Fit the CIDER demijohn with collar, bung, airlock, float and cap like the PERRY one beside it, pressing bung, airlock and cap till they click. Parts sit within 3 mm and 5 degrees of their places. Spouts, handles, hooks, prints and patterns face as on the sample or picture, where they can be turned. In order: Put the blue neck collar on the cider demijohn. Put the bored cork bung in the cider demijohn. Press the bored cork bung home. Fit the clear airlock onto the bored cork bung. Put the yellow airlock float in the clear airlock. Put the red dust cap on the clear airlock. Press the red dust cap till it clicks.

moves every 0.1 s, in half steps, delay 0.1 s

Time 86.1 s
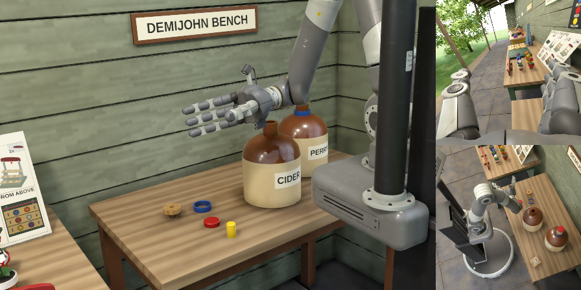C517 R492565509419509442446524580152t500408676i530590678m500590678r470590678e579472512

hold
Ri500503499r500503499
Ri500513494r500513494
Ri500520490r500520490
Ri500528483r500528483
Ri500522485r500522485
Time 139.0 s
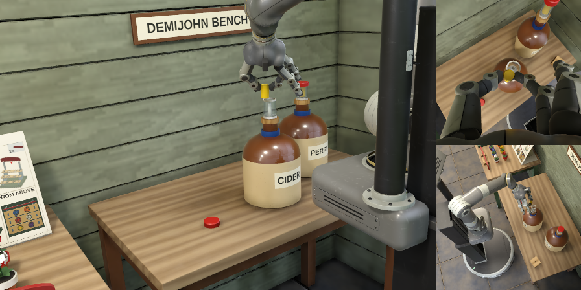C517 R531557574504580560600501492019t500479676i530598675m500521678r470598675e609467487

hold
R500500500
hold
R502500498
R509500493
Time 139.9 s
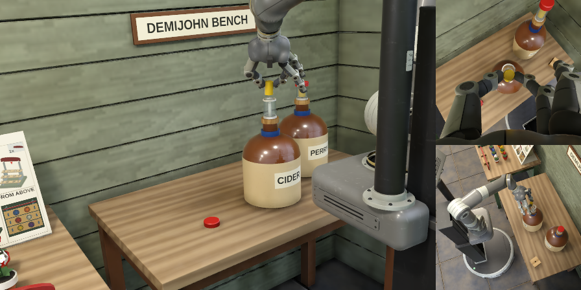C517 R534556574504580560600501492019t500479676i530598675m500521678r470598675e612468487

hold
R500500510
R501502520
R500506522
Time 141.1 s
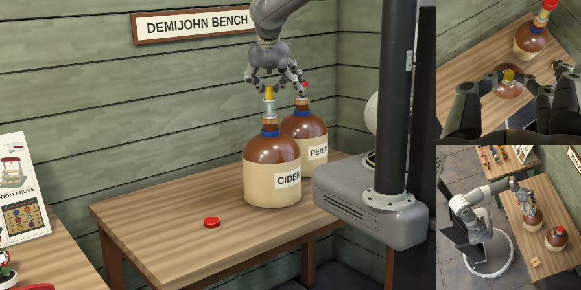C517 R535561580505580560600500492019t500479676i530598675m500521678r470598675e606467487

R500516500
hold
hold
hold
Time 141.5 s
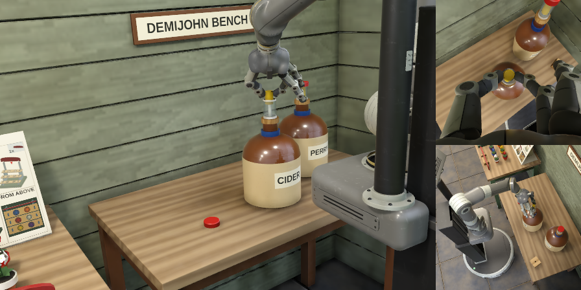C517 R535564580505580560600500492019t500479676i530598675m500521678r470598675e604467487

R500504500t500504498m500492497
R500506500t500499500m500499500
Rt500498500m500501500
Rt500498500m500503500
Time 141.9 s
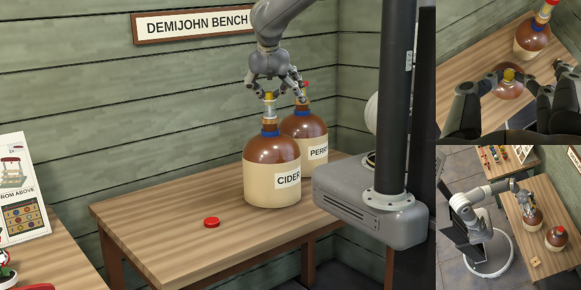C517 R535565580505580560600500492021t500477676i530598675m500521678r470598675e604467487

Rt500497500m500504500
Rt500495500i500507496m500505500r500508496
Ri500515491m500503500r500515491
Ri500520487r500514491
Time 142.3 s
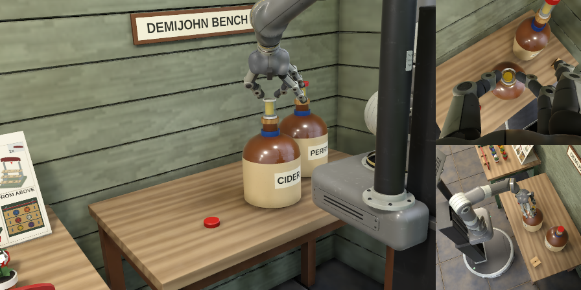C517 R535565580505580560600500492029t500474676i530601674m500526678r470602674e604467487

Ri500518487r500511492
Ri500512491r500511491
Ri500507494r500511491
Rt500496500m500504500r500509493
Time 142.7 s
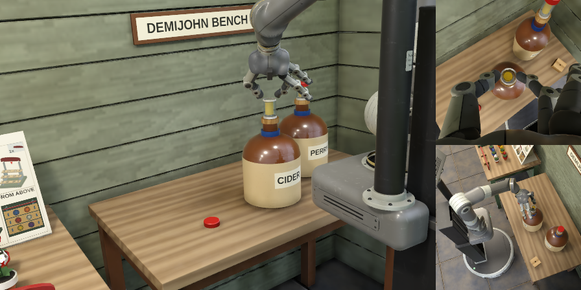C517 R535565580505580560600500492032t500472676i530622660m500526678r470617663e604467487

R496492497t500488500i500502498m500512500
R491488492t500480500m500520500
R484504485t500479500i500501499m500520500
R476524477
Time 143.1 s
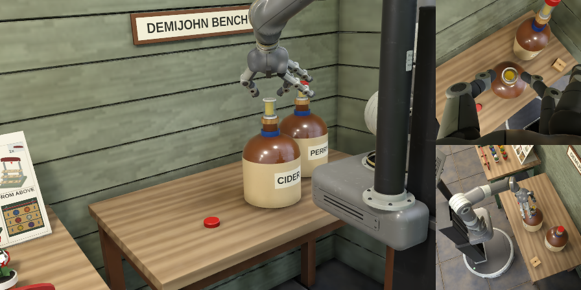C517 R533563578504580560600501492058t500459676i530624657m500540679r470625657e605467487

R463544469500496500500
R454560460500494500500
R449568455500494500500
R447572454498492500500
